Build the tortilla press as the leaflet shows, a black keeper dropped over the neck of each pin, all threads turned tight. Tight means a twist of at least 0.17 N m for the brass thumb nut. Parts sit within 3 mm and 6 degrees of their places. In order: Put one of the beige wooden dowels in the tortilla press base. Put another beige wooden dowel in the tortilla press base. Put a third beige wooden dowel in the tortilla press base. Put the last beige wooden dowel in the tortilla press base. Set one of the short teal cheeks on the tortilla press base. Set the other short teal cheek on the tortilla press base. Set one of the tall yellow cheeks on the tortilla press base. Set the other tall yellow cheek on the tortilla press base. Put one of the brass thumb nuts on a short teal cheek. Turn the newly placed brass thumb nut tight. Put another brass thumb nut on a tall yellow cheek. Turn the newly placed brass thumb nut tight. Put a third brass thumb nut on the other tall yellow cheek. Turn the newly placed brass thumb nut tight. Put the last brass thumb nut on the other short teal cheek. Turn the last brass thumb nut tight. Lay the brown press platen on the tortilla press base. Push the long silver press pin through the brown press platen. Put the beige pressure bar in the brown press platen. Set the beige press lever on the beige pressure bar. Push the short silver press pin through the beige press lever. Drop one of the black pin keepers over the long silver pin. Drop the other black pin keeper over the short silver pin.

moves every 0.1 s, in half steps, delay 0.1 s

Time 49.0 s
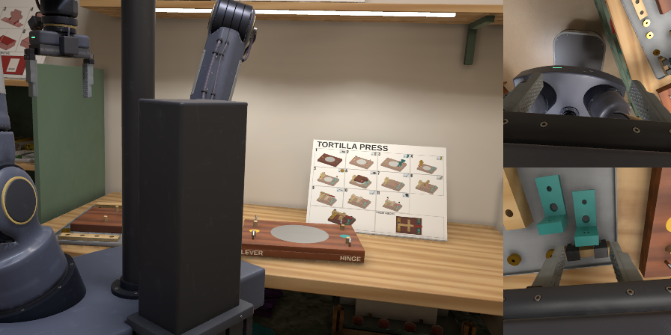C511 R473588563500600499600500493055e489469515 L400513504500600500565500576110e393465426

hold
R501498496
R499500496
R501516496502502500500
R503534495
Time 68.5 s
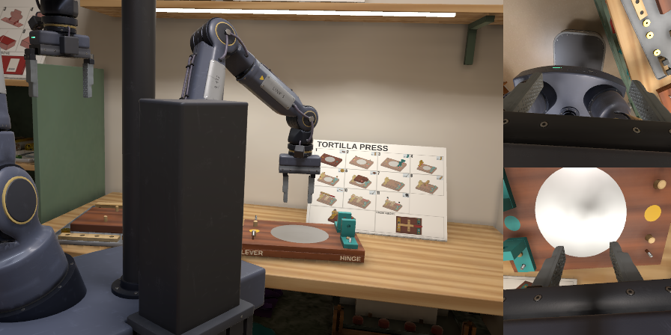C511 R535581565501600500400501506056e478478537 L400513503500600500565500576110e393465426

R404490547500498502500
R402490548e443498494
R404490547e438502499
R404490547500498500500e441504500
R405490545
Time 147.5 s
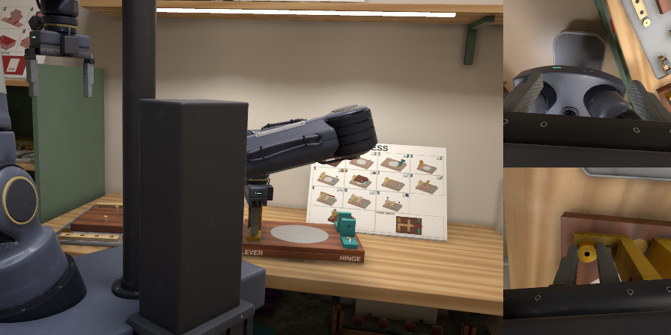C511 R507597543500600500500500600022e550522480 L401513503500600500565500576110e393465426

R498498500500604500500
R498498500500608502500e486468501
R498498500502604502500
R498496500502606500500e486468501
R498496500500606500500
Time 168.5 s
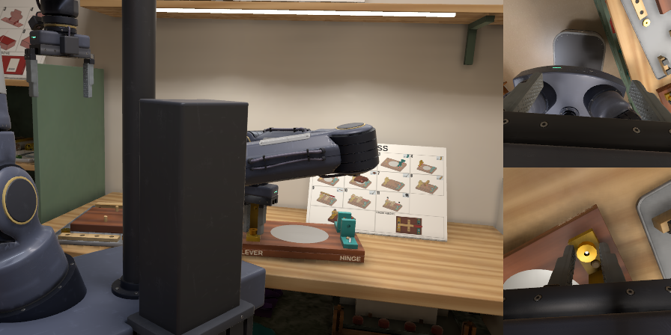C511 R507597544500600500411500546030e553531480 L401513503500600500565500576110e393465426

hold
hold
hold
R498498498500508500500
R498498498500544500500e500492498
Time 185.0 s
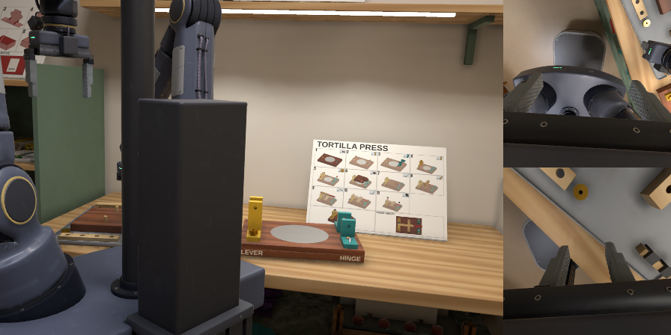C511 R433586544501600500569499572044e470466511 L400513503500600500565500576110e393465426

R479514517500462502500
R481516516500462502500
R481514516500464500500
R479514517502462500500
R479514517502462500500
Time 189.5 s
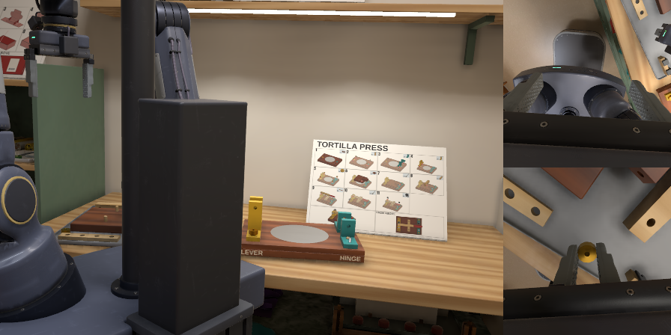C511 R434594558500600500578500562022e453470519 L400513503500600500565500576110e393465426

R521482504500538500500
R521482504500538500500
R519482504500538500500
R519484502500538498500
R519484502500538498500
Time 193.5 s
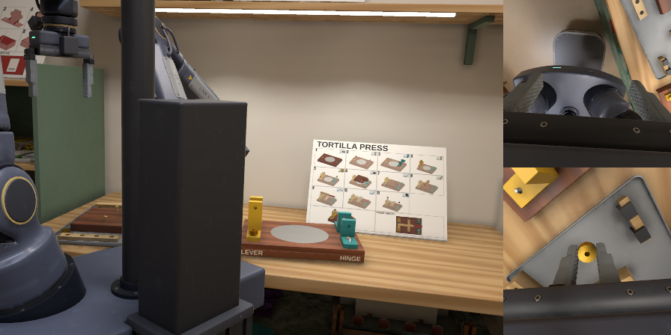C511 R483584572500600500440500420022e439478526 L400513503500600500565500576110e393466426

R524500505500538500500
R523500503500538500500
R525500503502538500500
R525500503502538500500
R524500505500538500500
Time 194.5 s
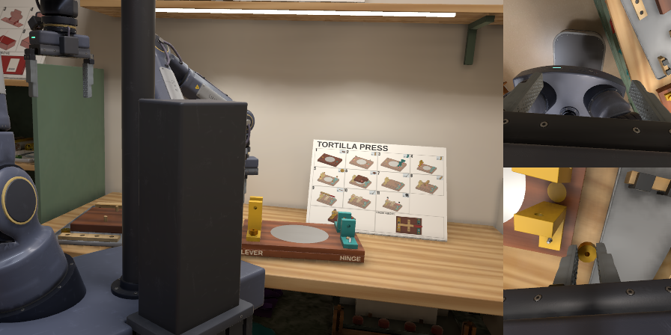C511 R496586576500600500402500479022e438487540 L400513504500600500565500576110e393466426

R526502505500538500500e500524529
R524502505500538500500e504522528
R523502503500540500500e505522525
R524500505502540500500e507520523
R526502505502538500500e509522525
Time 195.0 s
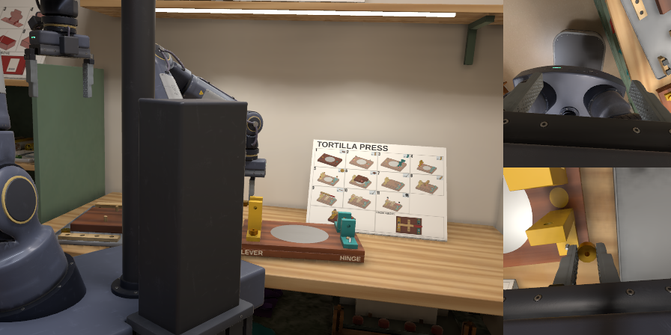C511 R502587578500600500401500515022e439492547 L400513504500600500565500576110e393465426

R525502503500538500500
R523502503500538500500
R521502504500538500500
R519504502500534500500
R513502501500520500500
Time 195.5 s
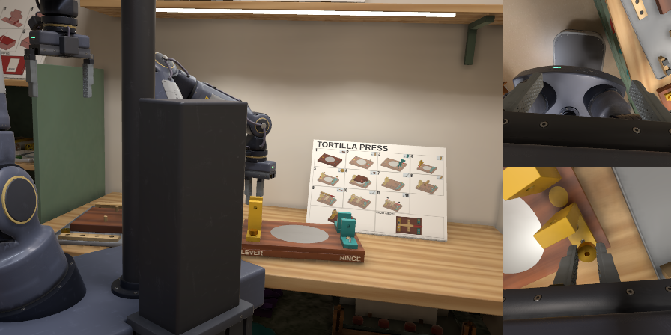C511 R508588579500600500413500549022e441498553 L400513504500600500565500576110e393465426

hold
R499496496502500500500
R499498496
hold
R502500498
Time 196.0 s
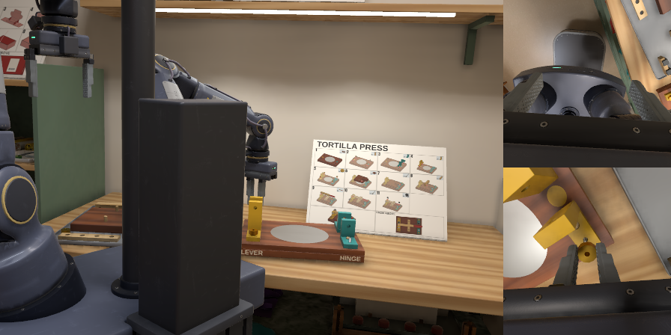C511 R509588580500600501416500554022e442499554 L400513503500600500565500576110e393465426

R503514497500504500500
R506526499500506500500
R504522499
R502506498
hold
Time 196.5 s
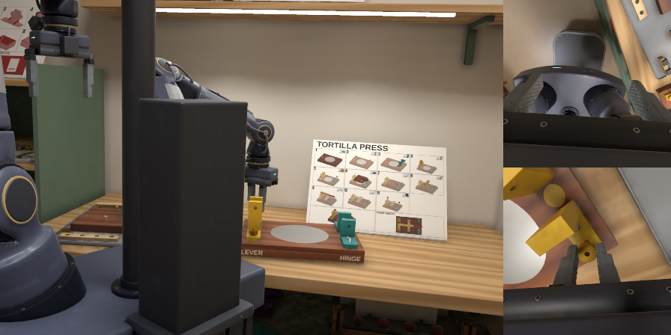C511 R510593580500600500417500556022e443501556 L400513504500600500565500576110e393465426

hold
hold
hold
R502498498
hold
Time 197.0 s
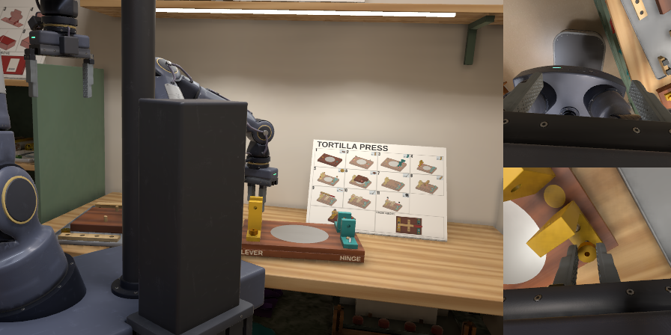C511 R510593580500600500417500556022e443501556 L400513504500600500565500576110e393465426

hold
hold
R501502496498500502500
R499506496
R499508496
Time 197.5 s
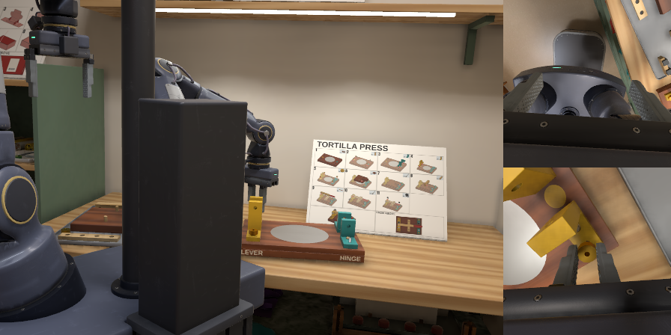C511 R510593580499600500417500556022e443501556 L400513504500600500565500576110e393465426

R499508496
R501510496
R502512498
hold
hold
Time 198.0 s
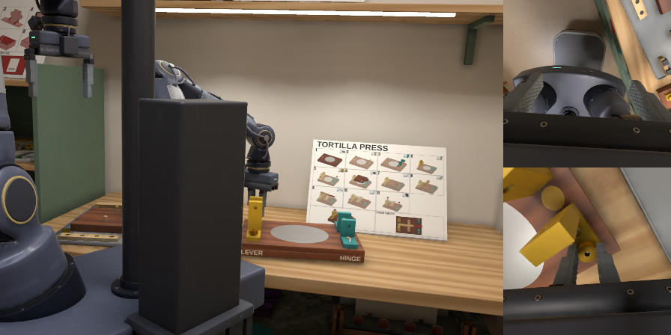C511 R510596580499600499417500556022e444503558 L400513504500600500565500576110e393465426

hold
R502500498500538500500
R502500498500570500500e484530512
R502500498500552500500
R502498498500520500500
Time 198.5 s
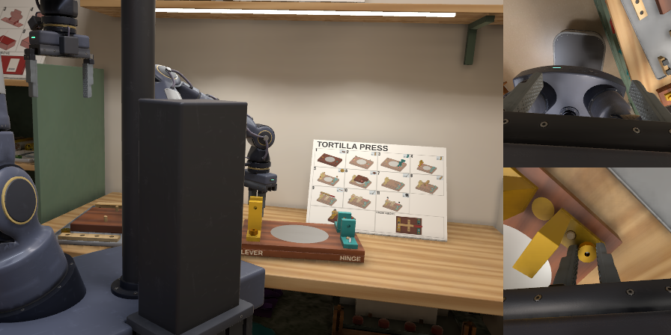C511 R510596580499600500437500578022e442505559 L400513504500600500565500576110e393465426

R502500498500504500500
hold
R502500498500500500510
R502500498500500500508
hold
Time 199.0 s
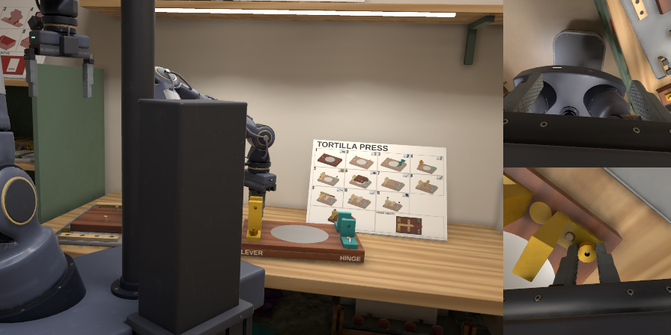C511 R510596580499600499440500580023e442507559 L400513503500600500565500576110e393466426

hold
hold
hold
R500496498500494500500
R500498498500458500500
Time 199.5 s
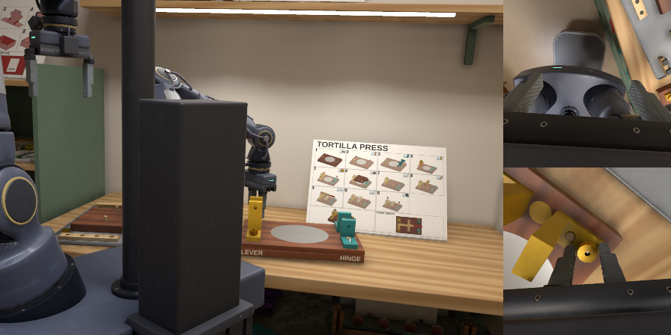C511 R510597580499600499440500580030e442507559 L400513504500600500565500576110e393466426

R500498498502416500500
R501498496502396502500e522466487
R501498496500394500500
R502498498500394500500
R500498498502392502500
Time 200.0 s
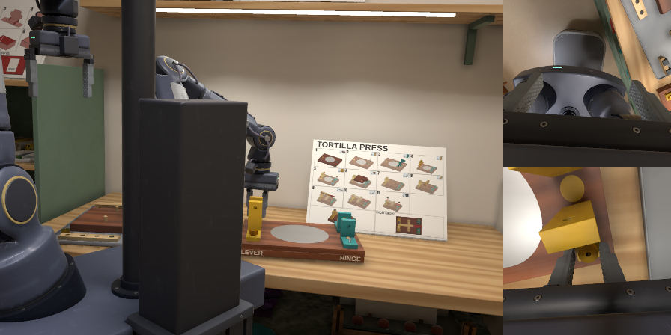C511 R510597580499600499401499514030e446500557 L400513504500600500565500576110e393465426

R500498498502394502500
R499498496502394500500
R500496498502392500500e531470481
R502496498500394500500
R502498498500394500500
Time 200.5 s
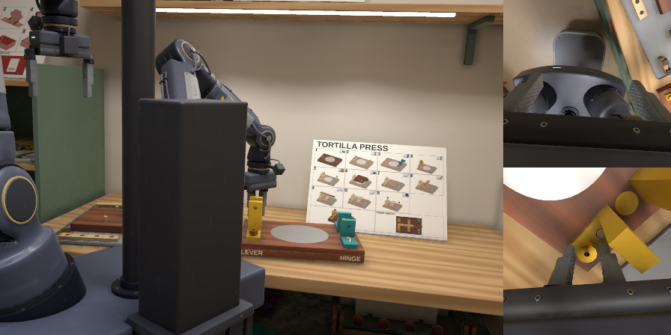C511 R510596580499600500434499425030e455490551 L400513503500600500565500576110e393465426

R500498498500392502500
R499498496502394502500
R500498498502396500500
R499498496502396500500
R500498498500394502500
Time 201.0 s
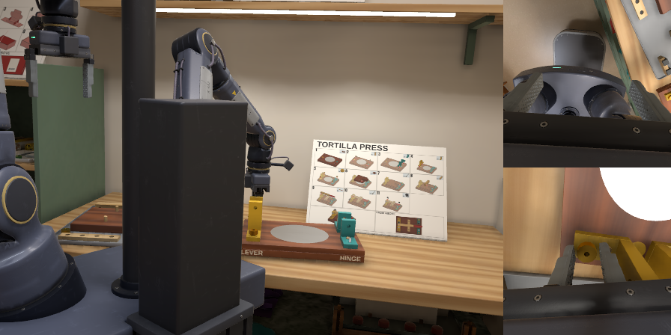C511 R510597580499600500525500403030e466483545 L400513503500600500565500576110e393465426

R502498498500394502500
R502498498502394500500e528492486
R499498496502396500500
R497498497500394500500
R502498498500394500500
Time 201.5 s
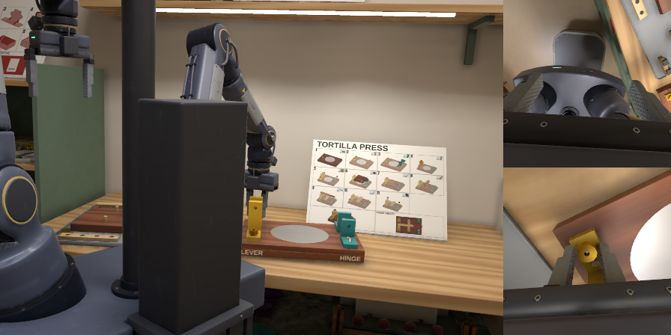C511 R510597580499600499595501468030e475480541 L400513504500600500565500576110e393465426

R502498498502396502500
R502498498502394502500
R499498496502402500500
R500498498500440500500
R500498498500478500500
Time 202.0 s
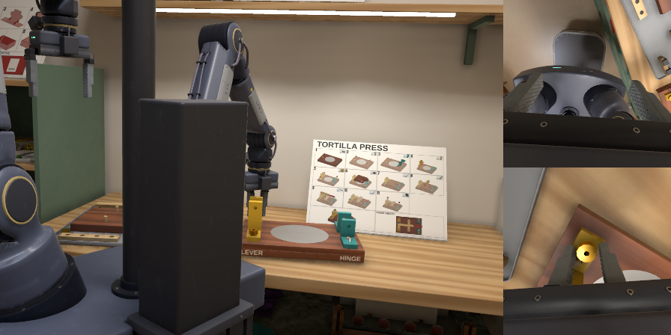C511 R510597580499600500583501556030e483478537 L400513504500600500565500576110e393465426

R500498498
R499498496500500500470
hold
hold
hold
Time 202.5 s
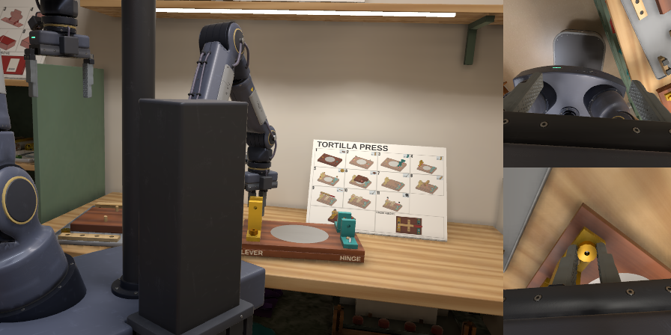C511 R510597580499600499580501560023e483478537 L400513504500600500565500576110e393465426

R500498498500508500500
R500498498500544500500
R500498498500584500500
R500498498500602500500e472506514
R500498498500606500500
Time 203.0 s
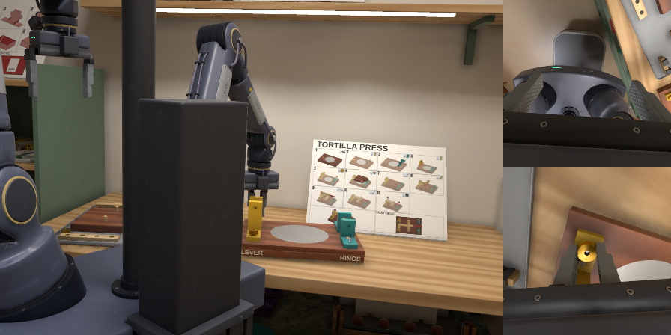C511 R510597579499600500597501523022e482478538 L400513503500600500565500576110e393465426

R500498498498606500500
R502498498498604500500
R502498498498604498500
R502498498498608498500
R502498498500606500500
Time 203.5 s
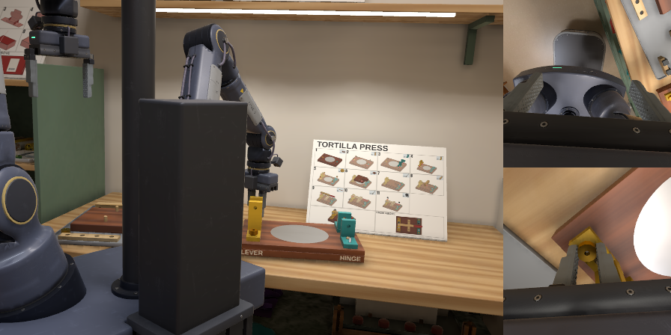C511 R510597580499600499573500432022e474480541 L400513504500600500565500576110e393465426

R502498498500606498500
R502498498498606498500e456520524
R502498498498606498500
R502498498498608498500
R503498497498604498500
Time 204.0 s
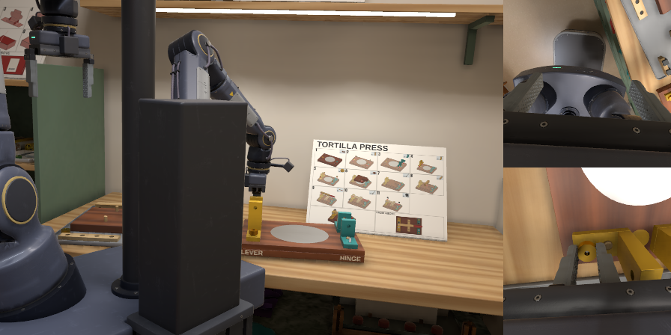C511 R510597580499600500484499401022e464484546 L400513504500600500565500576110e393465426

R503498495498606498500e454532526
R503498495498606498500
R501498496498608498500
R501498496498606498500
R501498496498606498500e460542523
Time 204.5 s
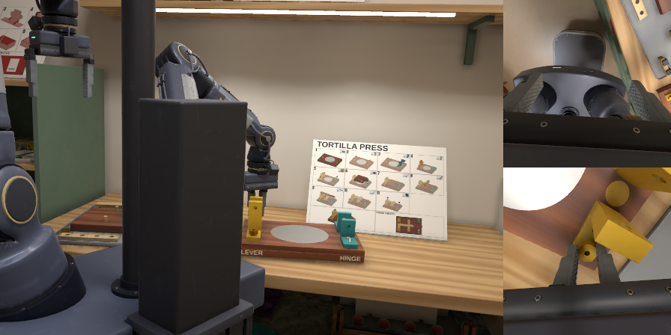C511 R510597580499600500409499458022e454492552 L400513504500600500565500576110e393465426

R501498496498606500500
R501498496498606500500
R501496496498608500500
R501496496498606500500e471542518
R501496496498598500500
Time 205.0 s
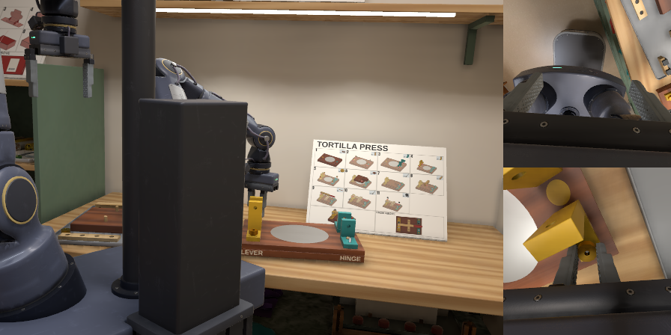C511 R510597580499600500415499553022e445501557 L400513504500600500565500576110e393465426

R499496496498562500500
R499496496498524500500
hold
hold
R499496496500500500510
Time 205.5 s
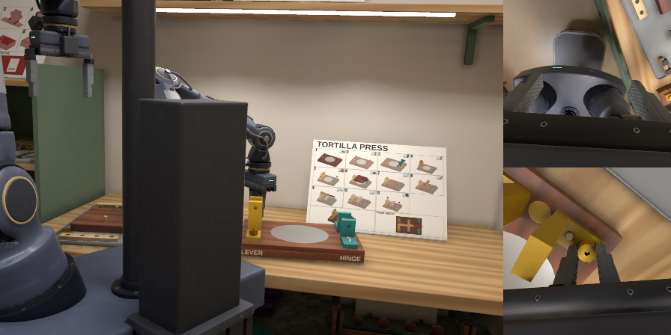C511 R510597580499600500441499580022e442507559 L400513504500600500565500576110e393465426

R499496496500500500508
hold
hold
R502500498
hold
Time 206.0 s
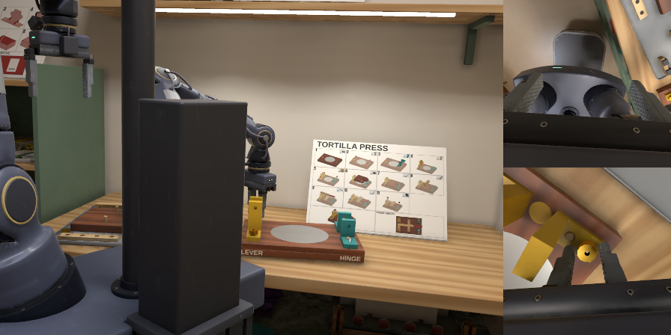C511 R510596580499600500441499580030e442507559 L400513503500600500565500576110e393465426

R502500498500492500500
R500498498500456500500
R500498498500418500500
R499498496500398500500e519468486
R501498496502394500500
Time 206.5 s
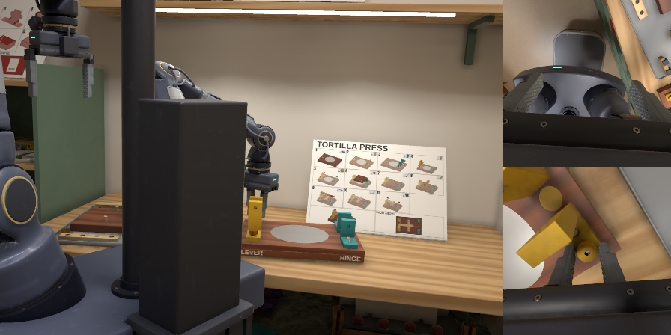C511 R510597580499600499414500551030e444503558 L400513504500600500565500576110e393465426

R501498496502392502500
R500498498502394502500e527466484
R500498498502396500500
R500498498500394500500
R500496498500394500500
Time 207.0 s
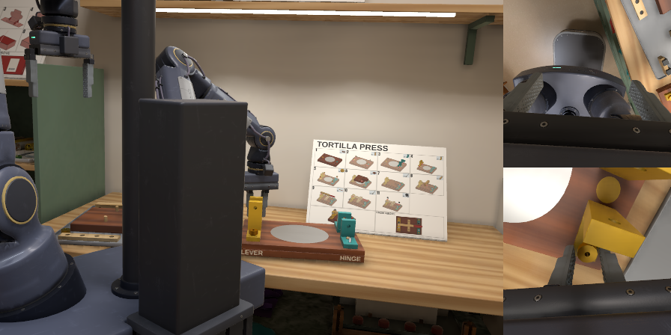C511 R510597580499600500410499455030e451494554 L400513504500600500565500576110e393465426

R502498498502396500500
R499498496502392502500
R499498496500394502500
R502498498500396500500e535480482
R502498498502396500500
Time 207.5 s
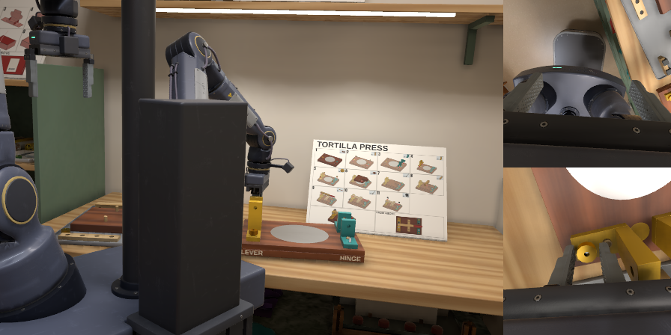C511 R510597580499600499487499401030e462485548 L400513503500600500565500576110e393465426

R499498496502394502500
R499496496500394502500
R500496498500394500500
R500498498502392500500e528490486
R500498498502396500500
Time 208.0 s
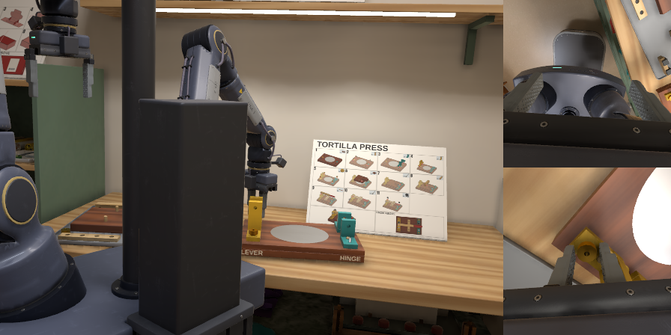C511 R510597580499600499575500434030e473481542 L400513504500600500565500576110e393466426

R502498498502394500500
R502498498500394500500
R501498496500394502500
R499498496500396502500
R500498498502396500500
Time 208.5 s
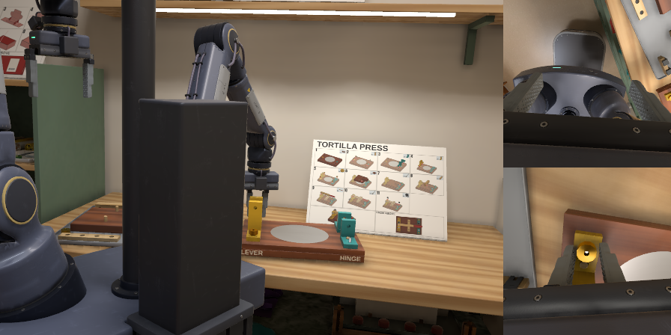C511 R510597580499600499597501526030e480479539 L400513504500600500565500576110e393465426

R500498498502394500500
R499498496502394502500
R502498498502394502500
R502498498500400500500
R500498498500438500500
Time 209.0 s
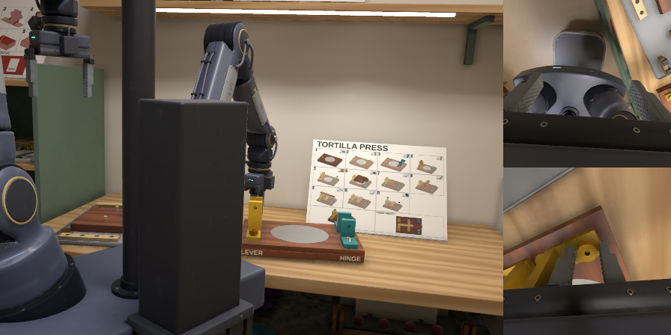C511 R510597580499600500532501595030e486478536 L400513503500600500565500576110e393465426

hold
R499498496502498500500
R500498498502500500470
R502498498500500500500
hold
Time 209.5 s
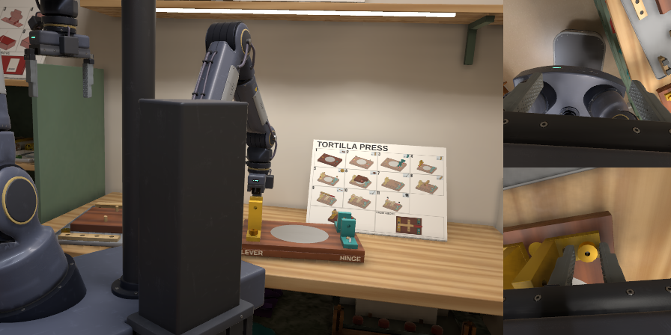C511 R510597580499600500514500599030e487478535 L400513503500600500565500576110e393465426

hold
hold
hold
R500498498500508500500
R500498498500544500500
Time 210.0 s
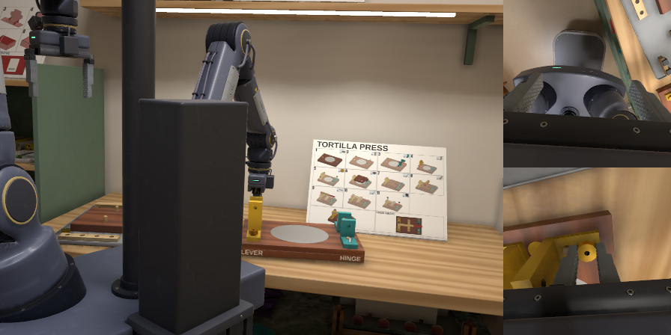C511 R510597580499600499515501599022e487478535 L400513504500600500565500576110e393465426

R500498498500582500500e481502508
R500498498500602498500
R500498498498604498500
R500498498498608500500
R500498498500604500500
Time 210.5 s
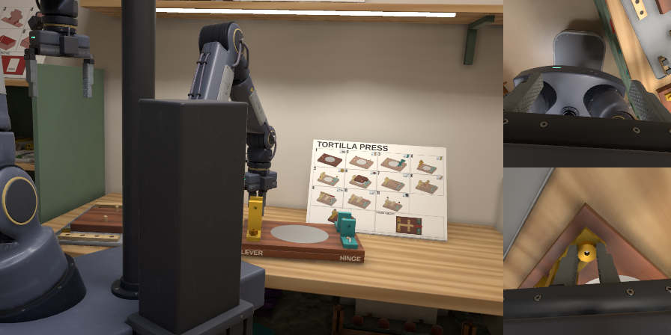C511 R510597579499600499581501558022e483478537 L400513503500600500565500576110e393466426

R500498498500606500500
R500498498498606500500
R500498498498608500500e469508519
R502498498498604500500
R502498498500604500500
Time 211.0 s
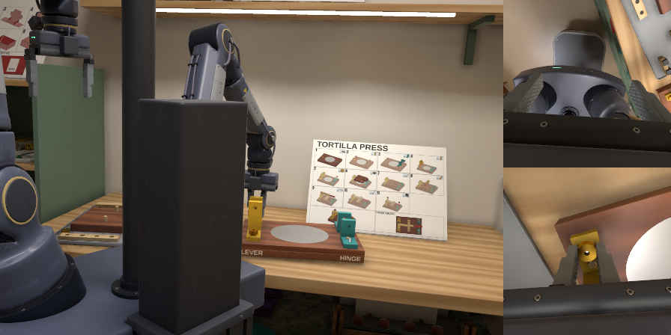C511 R510597579499600499593501464022e477479540 L400513504500600500565500576110e393466426

R502498498500606498500
R502498498498604498500
R502498498498606498500
R502498498498604498500e456522524
R502498498498604498500
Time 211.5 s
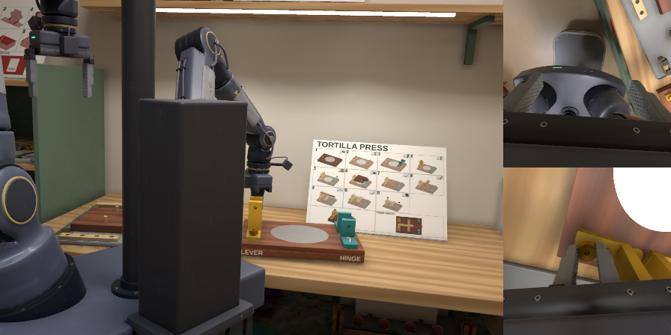C511 R510597580499600500523500403022e468482544 L400513504500600500565500576110e393465426

R503498497498608498500
R503498497498604498500
R503498495498606498500
R503498495498606498500e454534526
R501498496498608498500
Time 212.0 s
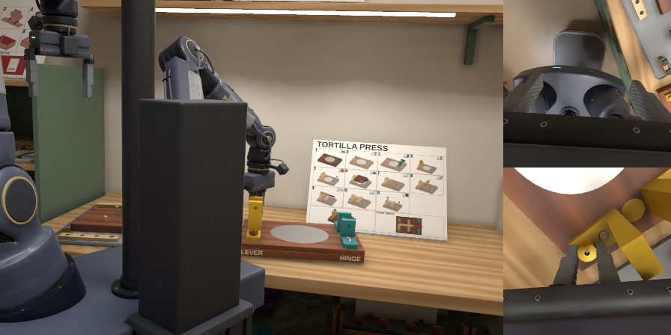C511 R510597580499600500432499427022e458489550 L400513504500600500565500576110e393466426

R501498496498606498500
R501498496498606498500
R501496496498606498500e464542522
R501496496498604500500
R501496496498606500500
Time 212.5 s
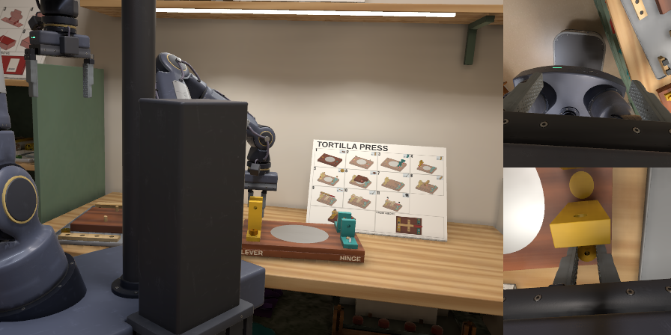C511 R510597580499600500401499516022e448498556 L400513504500600500565500576110e393465426

R501496496498608500500e473542518
R501496496498598500500
R499496496498560498500
R499496496498524500500
hold
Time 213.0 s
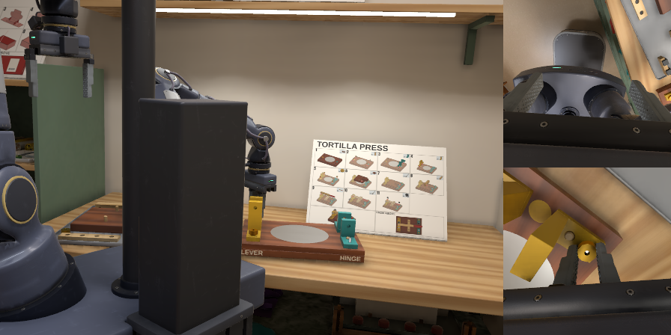C511 R510597580499600500440500580022e442507559 L400513504500600500565500576110e393465426

R499496496500500500500
hold
R499496496500498500510
R499496496500498500508
hold
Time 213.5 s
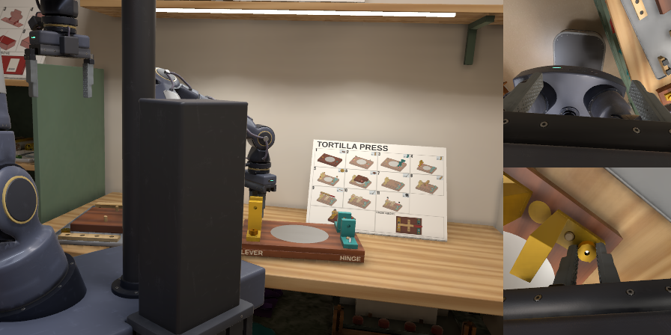C511 R510597580499600500440500580022e442507560 L400513504500600500565500576110e393465426

hold
R499498496500500500500
R502500498
hold
hold
